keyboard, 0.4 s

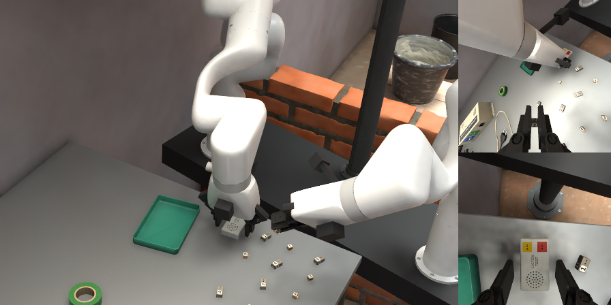R 87 1080 1206, 10 96 24, 92 0 -39, 60. L 169 926 1043, -67 66 34, 74 58 34, 9. Camera 1108, 4 60 80, 100 -7 0

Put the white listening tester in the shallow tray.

R> x40 L> x9
